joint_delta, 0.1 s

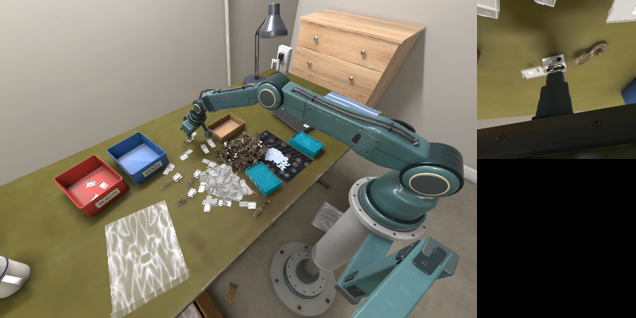R joints -12 78 44 -3 28 -3, 735 168 775, 48 15 -87, -30 95 0, 0. Camera 78 448 1364, 49 -44 -75, -67 -75 0

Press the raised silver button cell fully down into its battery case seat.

R500506496500498500504
